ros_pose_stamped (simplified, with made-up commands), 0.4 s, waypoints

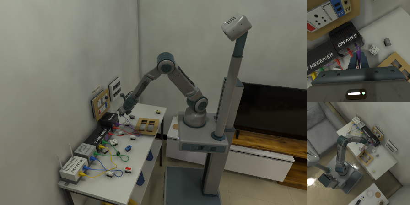R 597 -32 167, 47 -36 -81, -61 -79 -1, 11. Camera 262 1116 961, 7 -86 -51, -100 -9 1
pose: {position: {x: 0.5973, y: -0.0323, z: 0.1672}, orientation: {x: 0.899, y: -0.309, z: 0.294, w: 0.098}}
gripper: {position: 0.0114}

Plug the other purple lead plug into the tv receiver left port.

pose: {position: {x: 0.6074, y: 0.1026, z: 0.0869}, orientation: {x: 0.935, y: -0.124, z: 0.329, w: 0.039}}
gripper: {position: 0.0005}
